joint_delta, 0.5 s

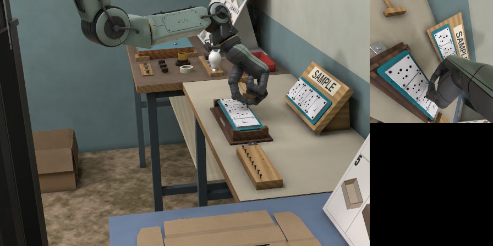R joints -40 12 79 -33 -80 16, 527 222 55, -9 -52 -85, 94 22 -24, 0, tips 23 47 128, 25 65 130, 8 52 83, -13 50 74. Torso joints 794. Base. Camera 528 -1388 619, -10 93 -36, 99 9 -4

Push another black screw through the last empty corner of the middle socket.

R503500491499510503500t500502499i500498500m500500501r500500500 B500500500
